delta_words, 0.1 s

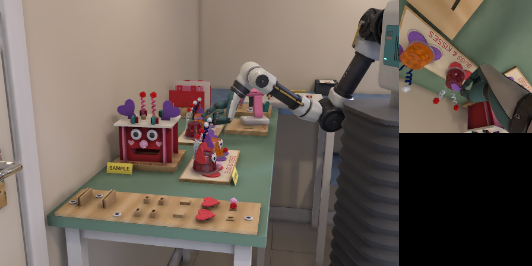R 22 347 1467, -96 27 6, 26 95 -14, 0, tips 15 41 124, 16 54 125, 6 44 67, -10 42 59, -22 40 53. Base. Camera 434, 0 27 96, 100 0 0

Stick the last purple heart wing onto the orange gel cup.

R left 1 down 6 cw 1 tipleft 4t500504498i500496499m500500500r500500501l501500500 B500500500
